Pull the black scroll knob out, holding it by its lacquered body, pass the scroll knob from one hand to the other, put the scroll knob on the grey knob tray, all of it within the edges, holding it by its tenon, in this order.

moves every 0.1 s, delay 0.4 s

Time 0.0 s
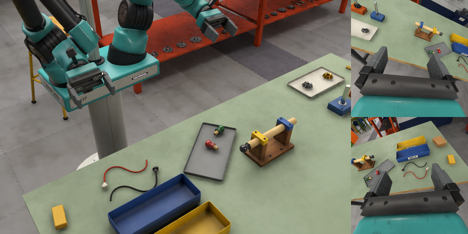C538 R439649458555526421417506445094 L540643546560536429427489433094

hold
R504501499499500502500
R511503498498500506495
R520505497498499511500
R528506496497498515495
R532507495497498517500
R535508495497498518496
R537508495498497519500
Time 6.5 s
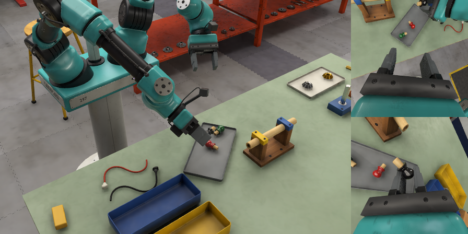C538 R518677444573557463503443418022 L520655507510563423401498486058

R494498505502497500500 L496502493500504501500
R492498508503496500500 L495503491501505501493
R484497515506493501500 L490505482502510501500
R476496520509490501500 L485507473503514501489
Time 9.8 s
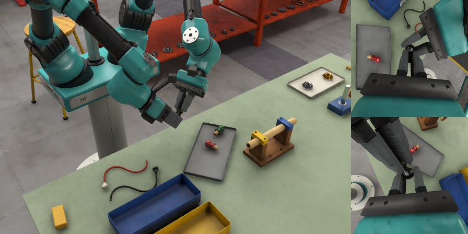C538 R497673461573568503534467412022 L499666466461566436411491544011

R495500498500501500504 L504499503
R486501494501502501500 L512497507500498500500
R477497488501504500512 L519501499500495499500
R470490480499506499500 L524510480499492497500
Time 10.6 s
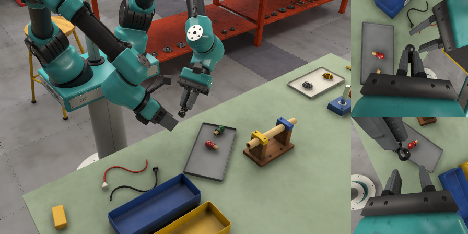C538 R491673459573568501531468410047 L504665467464567435409492541011

R488490488498503499500 L520526471498491497500
R495495495 L514522478498493498500
R500499500 L508513487499496499500
L503506495
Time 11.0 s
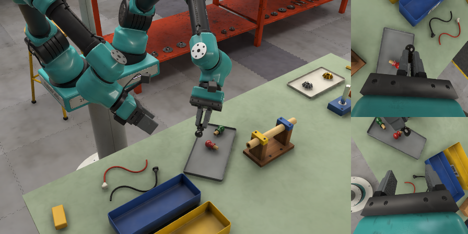C538 R478664447575565491520464409070 L516674452478567429404497527011

L501501499500499500500
hold
hold
L499507500
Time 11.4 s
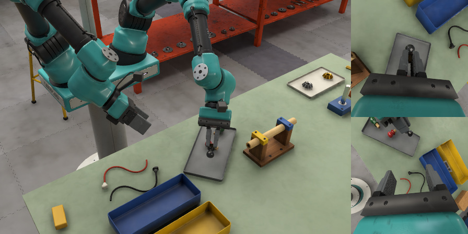C538 R475661444575565488518463409070 L522683442487566426401500517011

L499513500
L500516500499500500500
L500515500
L500513500
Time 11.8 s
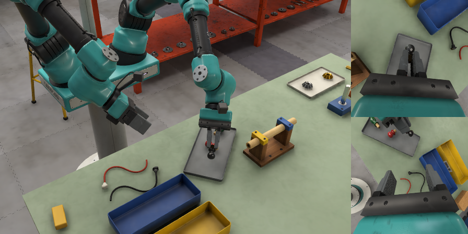C538 R475661444575565488518463409070 L523684442488566426401500516011

L500509500
L501505500
hold
hold
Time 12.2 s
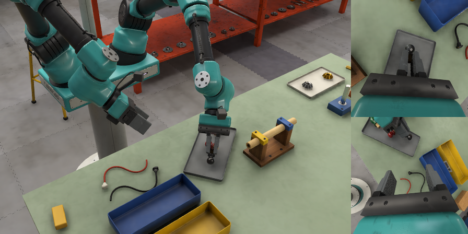C538 R475661444575565488518463409070 L522690442488565425401500516011

L500501500501500500515
hold
hold
hold
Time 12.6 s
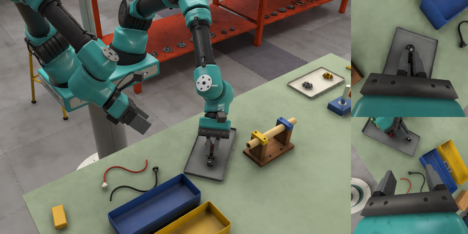C538 R475661444575565488518463409070 L522692442487565425401500516011

L500499501500500500503
L501494504
L502487508499500500508
L502477512
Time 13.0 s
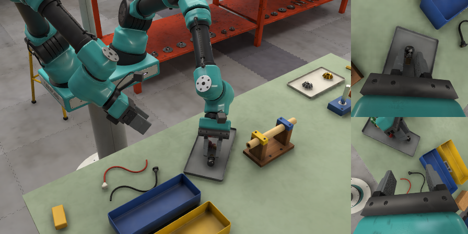C538 R475661444575565488518463409070 L522692442487566426401500516026

L503471515499500499509
L503468516498500499500
L503469516498499499505
L502475512
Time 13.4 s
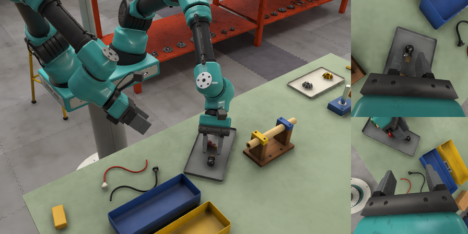C538 R475661444575565488518463409070 L523690444487565425401500516037

L502482508499500500500
L501491504
hold
L500500500
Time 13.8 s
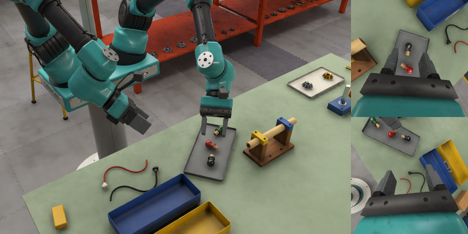C538 R475661444575565488518463409070 L524676451489563423401502515051

hold
hold
hold
hold
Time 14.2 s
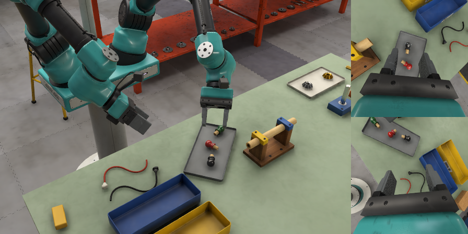C538 R475661444575565488518463409070 L524671453489563423401502515051

hold
hold
hold
hold
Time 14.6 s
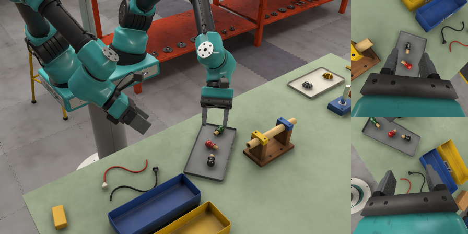C538 R475661444575565488518463409070 L524671453489563423401502515051

hold
hold
hold
hold
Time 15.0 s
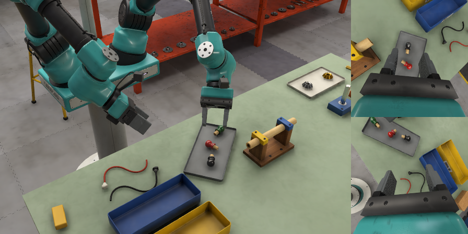C538 R475661444575565488518463409070 L524671453489563423401502515051

done
